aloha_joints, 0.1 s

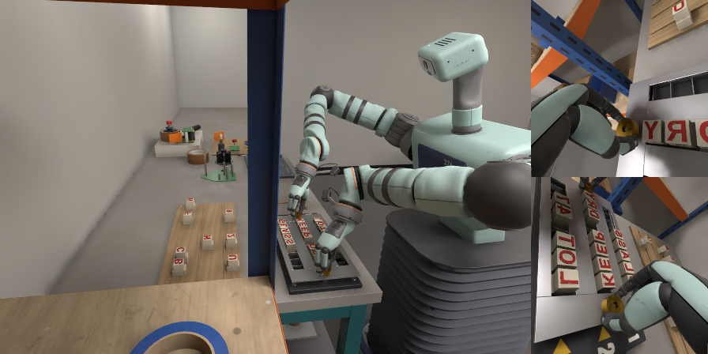R joints 117 64 -105 119 77 -42 63, 518 -80 39, 0 0 -100, 73 68 -1, 12, tips 13 23 104, 12 58 105, 5 36 62. L joints 110 59 -95 120 102 -113 165, 521 171 40, -1 1 -100, -75 -66 0, 11, tips 13 -23 104, 13 -56 105, 5 -37 61. Torso joints 137. Base. Camera 744 679 470, -15 -92 -37, -99 16 2
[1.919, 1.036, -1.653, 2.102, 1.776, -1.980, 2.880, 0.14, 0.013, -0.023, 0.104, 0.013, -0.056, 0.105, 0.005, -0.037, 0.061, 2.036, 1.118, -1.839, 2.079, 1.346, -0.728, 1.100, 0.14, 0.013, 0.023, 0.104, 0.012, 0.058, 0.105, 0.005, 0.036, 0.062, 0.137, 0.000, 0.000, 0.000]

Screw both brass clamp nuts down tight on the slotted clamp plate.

[1.780, 1.173, -1.516, 2.209, 1.502, -1.761, 2.397, 0.00, 0.016, -0.045, 0.096, 0.016, -0.033, 0.096, 0.005, -0.037, 0.058, 2.052, 1.053, -1.812, 2.143, 1.262, -1.078, 1.755, 0.00, 0.015, 0.044, 0.096, 0.016, 0.033, 0.095, 0.005, 0.036, 0.059, 0.136, 0.000, 0.000, 0.000]
